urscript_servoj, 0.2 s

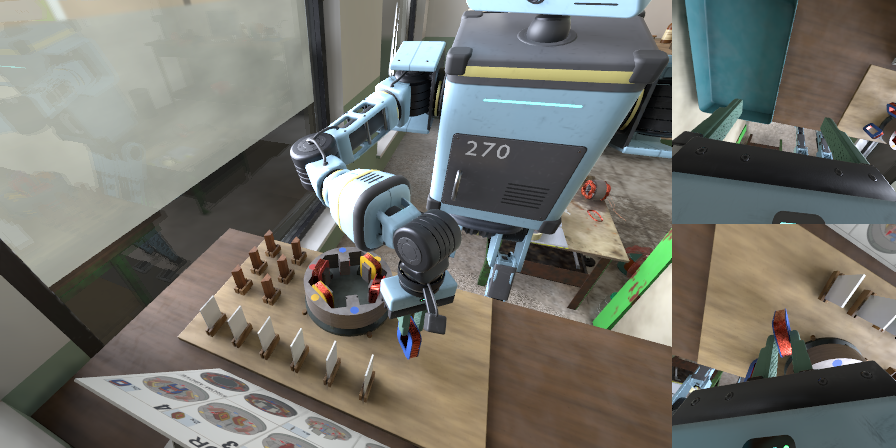R joints 89 27 -81 89 -102 93 23, 500 -124 973, 0 0 -100, 61 -79 0, 19. L joints 116 45 -77 70 -88 115 -154, 530 371 1229, 0 0 -100, 0 -100 0, 110. Torso joints 498. Base. Camera 840 -101 1474, -71 -33 -63, -39 92 -5
servoj([1.5541, 0.4705, -1.4144, 1.5514, -1.7801, 1.6181, 0.3995]) # right
rq_move(212) # right
servoj([2.0231, 0.7923, -1.3377, 1.2249, -1.5402, 2.0039, -2.6828]) # left
rq_move(0) # left
set_torso([0.498])
set_base([0.000, 0.000, 0.0000])

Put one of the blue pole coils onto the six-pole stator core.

servoj([1.6215, 0.4806, -1.3759, 1.5774, -1.7175, 1.6917, 0.3785]) # right
rq_move(233) # right
servoj([2.0217, 0.7922, -1.3382, 1.2251, -1.5402, 2.0033, -2.6826]) # left
